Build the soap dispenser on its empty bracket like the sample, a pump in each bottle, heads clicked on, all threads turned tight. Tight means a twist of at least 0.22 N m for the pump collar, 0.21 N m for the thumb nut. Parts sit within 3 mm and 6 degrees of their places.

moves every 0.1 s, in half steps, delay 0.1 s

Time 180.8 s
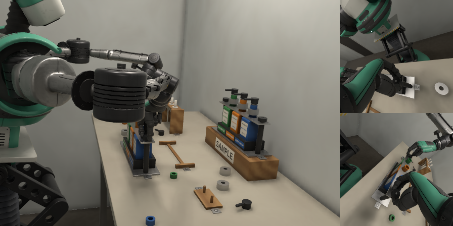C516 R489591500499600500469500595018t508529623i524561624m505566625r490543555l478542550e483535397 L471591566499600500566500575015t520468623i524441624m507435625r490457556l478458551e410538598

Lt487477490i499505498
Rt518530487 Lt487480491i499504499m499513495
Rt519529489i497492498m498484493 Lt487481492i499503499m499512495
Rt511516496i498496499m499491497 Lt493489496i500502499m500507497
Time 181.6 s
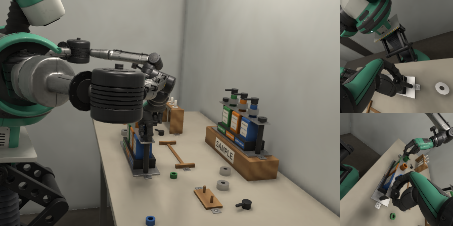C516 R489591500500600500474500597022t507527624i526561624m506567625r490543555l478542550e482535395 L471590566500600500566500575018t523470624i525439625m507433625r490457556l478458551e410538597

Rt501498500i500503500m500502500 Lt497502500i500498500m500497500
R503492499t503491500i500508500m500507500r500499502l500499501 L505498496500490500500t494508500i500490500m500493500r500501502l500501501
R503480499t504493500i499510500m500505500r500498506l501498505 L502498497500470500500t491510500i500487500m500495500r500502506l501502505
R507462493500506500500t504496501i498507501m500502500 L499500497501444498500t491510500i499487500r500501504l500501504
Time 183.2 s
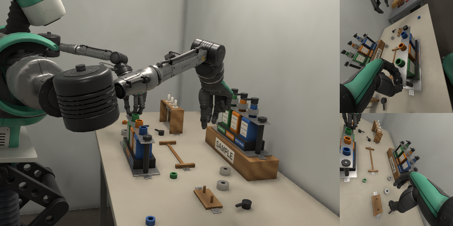C516 R535566467499600500544500590044t514517625i524576626m507576625r490541566l479539559e471534384 L472590565500600500425500566023t515473625i524435626m506433626r490460566l479461560e376535609

R540492471499524497500 L499500502500524500500t503472489i498514495m499516494r500500497l500500497
R521496485498516499500 L500498500500538500500t503466485i497518494m499519492
L500498500500548500500i497518493r500500497l501500497
L500498500500552500500t501466485i497519493m499519492r500500497
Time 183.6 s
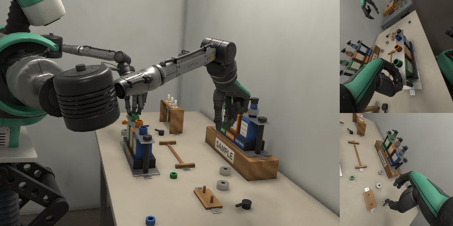C516 R543565461500600500558500581044t514517625i524576626m507576625r490541566l479539559e471534384 L472591565500600500440500580018t518470624i523437625m506435625r491460563l479461557e378536609

L500498500500554500500t498469486i498518493m500517492l501499498e540502493
L498498499500552500500t495472488i498517494m500514494r500500497l500500498
R498498499 L497498501499548502500t492476491i498514496m501510496l500500498
L496498500499538502500t488480493i498512497m501508497r499500497l500500498
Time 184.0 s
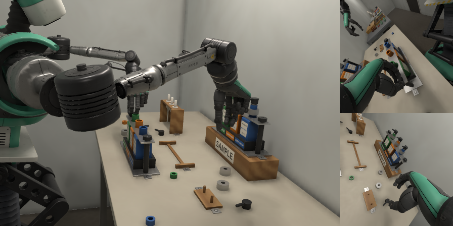C516 R543565461500600500558500581044t514517625i524576626m507576625r490541566l479539559e471534384 L472591565500600500473500596016t525469623i524436625m505438625r491460560l479460554e386537608

L496498500t485483494i499511497m501505498l500499498
Lt484487496i500510497m501504498r500499498
Lt485491497i500507498m501503499l500499499
Lt487493498l500499499
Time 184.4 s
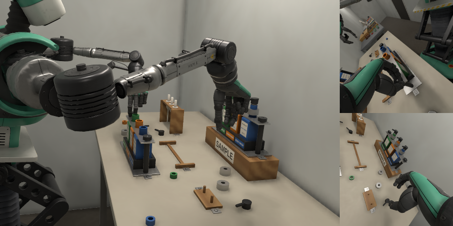C516 R543565461500600500558500581044t514517625i524576626m507576625r490541566l479539559e471534384 L472590565500600500484500599017t524469624i524437625m505436625r490460557l479460552e390538607

R500500500 Lt493496499i499503499m501503499
Lt500499500i499500500m500501500l500501500
Lt500501500i500499500m500499500r500501501l500501501
Li500498500
L500500500500502500500t499502500i500498500m500498500
Lt499503500i500497500m500498500
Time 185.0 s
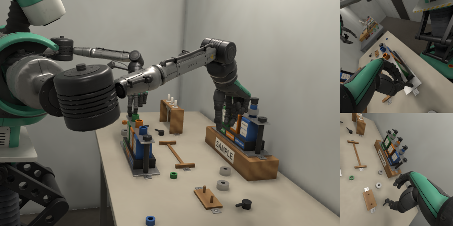C516 R543565461500600500558500581044t514517625i524576626m507576625r490541566l479539559e471534384 L472590565500600500485500599020t525470624i524435626m505435626r491460558l478460552e390538607

L500496500t496509500i500491500m501492500r500500502l500500502
L500486500t492511500m501491499r499500503l501502503
L500474500t492507501m501494500r500501503l501501505
L498460499t494502500i499499500m501498500r499499505
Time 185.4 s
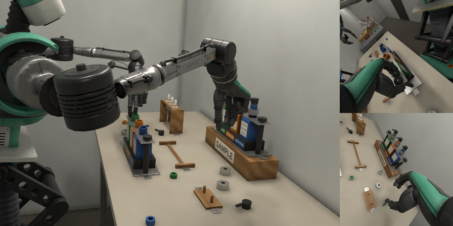C516 R543565461500600500558500581044t514517625i524576626m507576625r490541566l479539559e471534384 L472589565500600500485500599035t521478624i524428626m505428625r491460560l478460554e390538607

L498456499r500499504
L500464500r500499503l500500502
L499480502r500500502l500500502
hold
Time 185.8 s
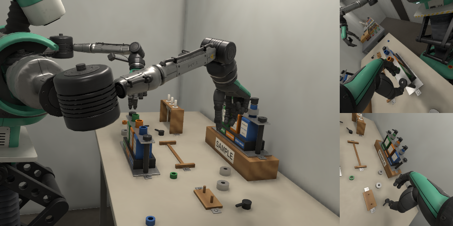C516 R543565461500600500558500581044t514517625i524576626m507576625r490541566l479539559e471534384 L472581565500600500486500599039t516480624i523426626m506426625r490460564l479461558e390536607

L500498500r500500501
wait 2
Ri500502500m499500500
Rt501494501i499508501m499492497
Rt501484501i496518501m498475480
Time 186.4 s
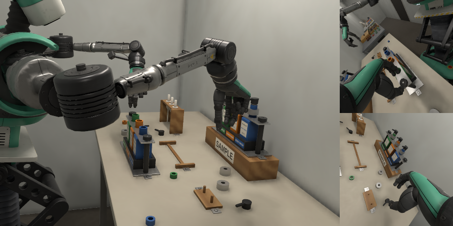C516 R543565461500600500558500581045t514517625i524577626m506576625r490541566l479539559e471534384 L472580565500600500486500599039t516480624i523426626m506426625r490460566l479461559e390535607

Rt500476499i494524499m499471464
Rt500477497i494521497m501478460
Ri495511497m501491470
hold
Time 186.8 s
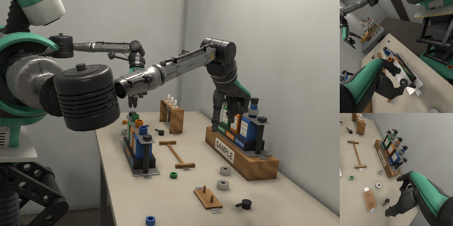C516 R543565461500600500558500581067t515492624i517604625m506545585r490541566l479539559e471534384 L472580565500600500486500599039t516480624i523426626m506426625r490460566l479461559e390535607

Rm500499493
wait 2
Lt499501500i500499500m500501500
Lt499506501i499492501m499508496
Lt499517502i496481502m499522482
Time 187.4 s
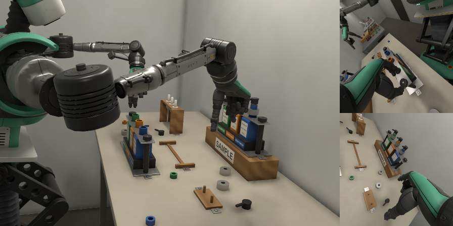C516 R543565461500600500558500581071t515488623i515605624m506543575r490541566l479539559e471534384 L472580565500600500486500599039t515480624i523426626m506426625r490460566l479461559e390535607

Lt500526500i495473499m500529462
Lt500525498i494477497m500520461
Lt500516497i495487496m501508470
Lt500508498m501502488
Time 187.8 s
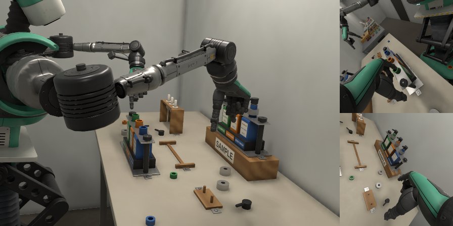C516 R543565461500600500558500581071t515488623i515605624m506543575r490541566l479539559e471534384 L472580565500600500486500599062t515504625i518399626m505455590r490460566l479461559e390535607

Lm501501494
Lm500500496
hold
hold
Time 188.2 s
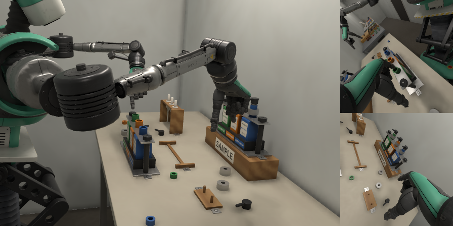C516 R543565461500600500558500581071t515488623i515605624m506543575r490541566l479539559e471534384 L472580565500600500486500599070t515512623i515398625m506457576r490460566l479461559e390535607

hold
hold
L503498507500492500500t501498500i500501500
L508498517500482500500t500493501i500507500
L517496537501468498500t500488501i500511500
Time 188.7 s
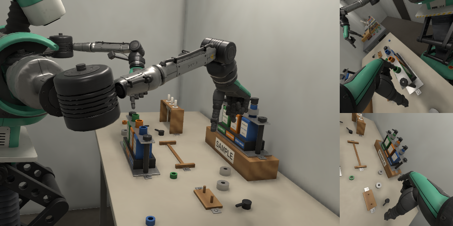C516 R543565461500600500558500581071t515488623i515605624m506543575r490541566l479539559e471534384 L472580566500600500482500598067t515511623i515400626m506456574r490460566l479461559e390535607

L526496555501458498500t500485501e478490505
L533494574500450500500t500486500i500509499
L539494584500446500500t500487500i500512500
L543496589500444500500t500487500i500513500
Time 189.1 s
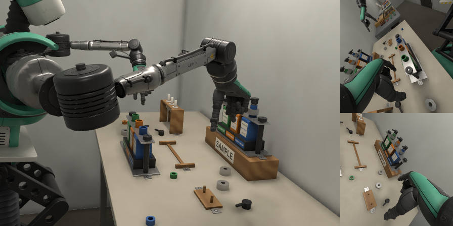C516 R543565461500600500558500581071t515488623i515605624m506543575r490541566l479539559e471534384 L478579579500600500451500587044t515494624i515413625m506456574r490460566l479461559e387534608

L543496592501444498500t500487500i500513500
L543496592503446499500t500490500i500511500e504488498
L543494592503446499500t500491500i500505500
L543494592501446498500t500499500i500504500
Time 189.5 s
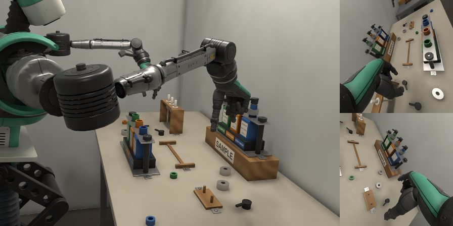C516 R543565461500600500558500581071t515488623i515605624m506543575r490541566l479539559e471534384 L488579599500600500421500561022t515480624i515428625m506457574r490460566l479461559e387533608

L543498592501446498500t500498500
L543500592503446499500t500498499i500504499
L544500590503446499500t501485497i501515497m500500498r500500498l500500499
L544500590503444499500t500498500i500502500m500500501r499500500l500500501e547488483
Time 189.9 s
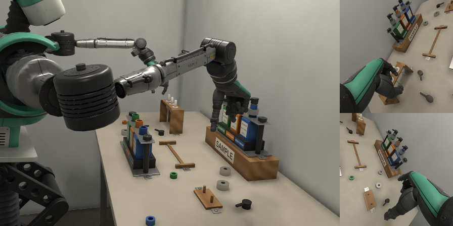C516 R543565461500600500558500581071t515488623i515605624m506543575r490541566l479539559e471534384 L497578618500600499403500525017t515476624i516432625m506457574r490460566l479461559e392532606

L542504586503444499500t501487497i501512497m500500499r500500499l500500499
L538504577503448499500t499506502i499492502m500500501r500500501l500500501
L532510565503452499500m500500501
L521512545503464499500
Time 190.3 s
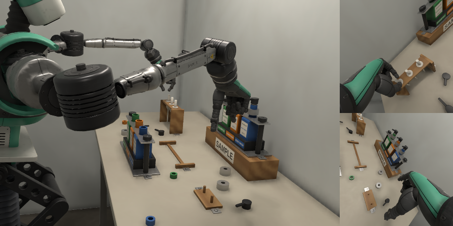C516 R543565461500600500558500581071t515488623i515605624m506543575r490541566l479539559e471534384 L505579636500600499401500486007t515470623i516437624m506457573r490460565l478461559e403531602

L512512522503476499500
L505508508502488501500
hold
hold
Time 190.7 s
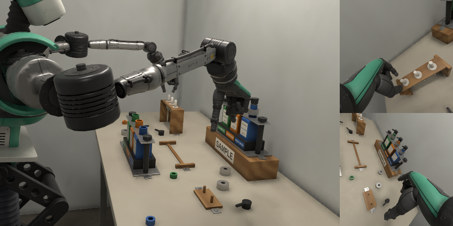C516 R543565461500600500558500581071t515488623i515605624m506543575r490541566l479539559e471534384 L507581641500600500404500471016t515475625i515431626m506457575r490460566l478461560e408532599

hold
hold
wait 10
L501516498
L504532498t501495500i500504500
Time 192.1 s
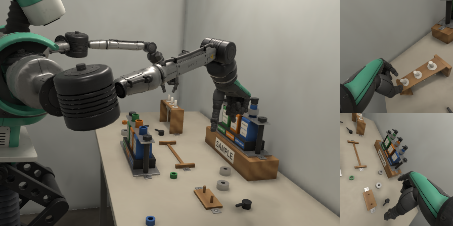C516 R543565461500600500558500581071t515488623i515605624m506543575r490541566l479539559e471534384 L507581640499600500404500471016t515475625i515431626m506457575r490460566l478461560e408532599

L503540499498500499500t500493500i500506500
L501536498t500493500i500506500
L500522500t500494500i500507500
L498508499t500494500i500507500
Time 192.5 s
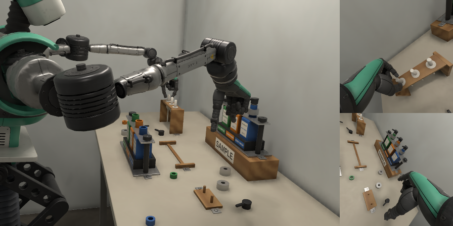C516 R543565461500600500558500581071t515488623i515605624m506543575r490541566l479539559e471534384 L508589640500600500404500471007t515469625i515437626m506457575r490460566l478461560e409536599

Lt500494500i501507500
Lt500494499i501507499
Lt501496498m500500499l501500499
Lt501495498i501506498m500500497r500500498l501500498
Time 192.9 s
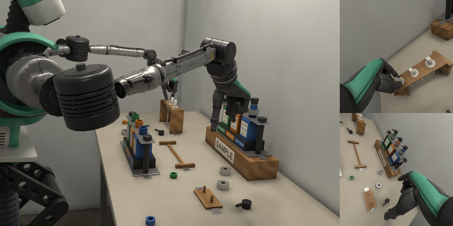C516 R543565461500600500558500581071t515488623i515605624m506543575r490541566l479539559e471534384 L508590640500600500404500471001t515465625i516442627m506457575r490460566l478461560e408536599

Lr500500497l501500497
Lm500500497
Lm500500497r500500497l500500498
hold
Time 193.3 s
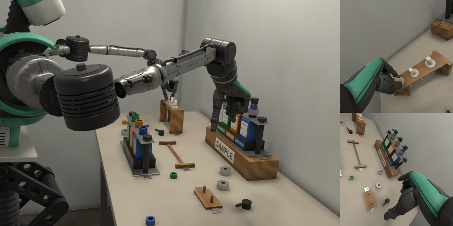C516 R543565461500600500558500581071t515488623i515605624m506543575r490541566l479539559e471534384 L508590640500600500404500471001t515466625i516442626m506457571r490460563l479461557e408536599

hold
Lm500500499r500499499l500499499
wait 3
L500484500
L500466500
L500434500e499468497
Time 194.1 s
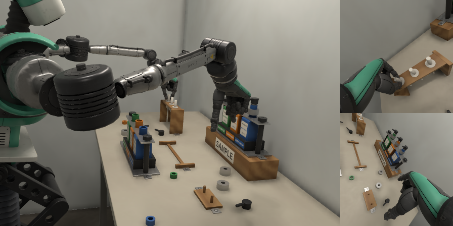C516 R543565461500600500558500581071t515488623i515605624m506543575r490541566l479539559e471534384 L508589640500600500404500471001t515466625i516443626m506456569r490459561l479460555e408535599

L500408500e500454493
L500386500
L498382496500502500500
L491394477500510500500
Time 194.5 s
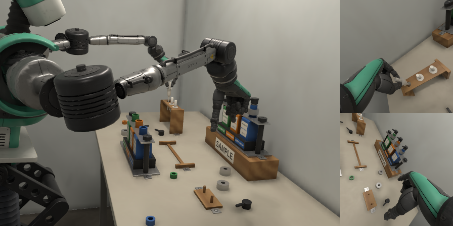C516 R543565461500600500558500581071t515488623i515605624m506543575r490541566l479539559e471535384 L508571640500600500404500471001t515466625i516443626m506456569r490459561l479460555e409527597

L483416453500522500500
L472438425500530500500
L465456404499534502500e432474525
L460470391499536502500
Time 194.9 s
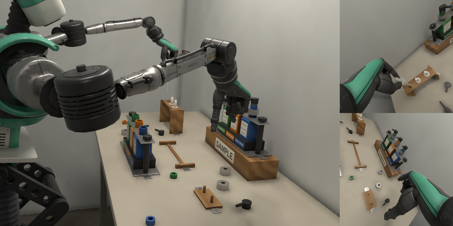C516 R543565461500600500558500581071t515488623i515605624m506543575r490541566l479539559e471534384 L505552631501600500401501485001t515466625i516443626m506456569r490459561l479460555e403520599

L459478386497536501500
L459490383497534501500
L459494386497534501500
L459496386497536501500e466500509
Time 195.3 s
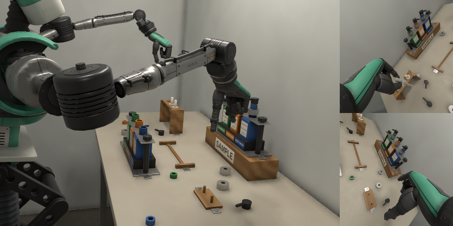C516 R543565461500600500558500581071t515488623i515605624m506543575r490541566l479539559e471534384 L496547607500600500401500510001t515466625i516443626m506456569r490459561l479460555e390518604

L460500384499536502500e473494504
L459504383499534502500
L459504383497534501500
L459510386497536501500
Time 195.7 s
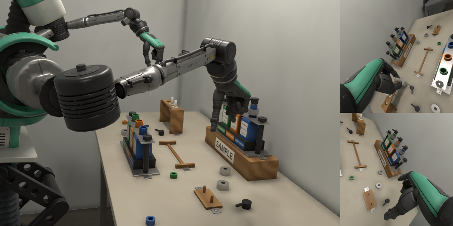C516 R543565461500600500558500581071t515488623i515605624m506543575r490541566l479539559e471534384 L486547580500600501407500538001t515466625i516443626m506456569r490459561l479460555e383518606

L461514387497536501500
L464518396499534502500e508500498
L469520411499532502500e511500498
L478520438497526501500e513506499
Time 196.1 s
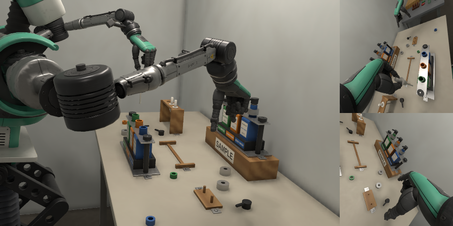C516 R543565461500600500558500581071t515488623i515605624m506543575r490541566l479539559e471534384 L479549560500600501418500557001t515466625i516443626m506456569r490459561l479460555e384518606

L488518466497518501500e507506500
L495510485
hold
hold
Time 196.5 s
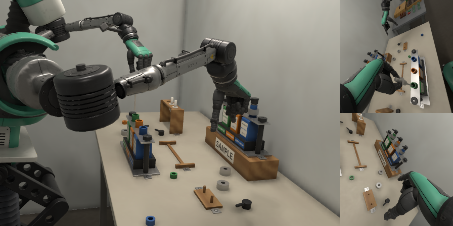C516 R543565461500600500558501581071t515488623i515605624m506543575r490541566l479539559e471534384 L476553551500600500427500568001t515466625i516443626m506456569r490459561l479460555e385519606

hold
hold
hold
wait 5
L502508501499502497500
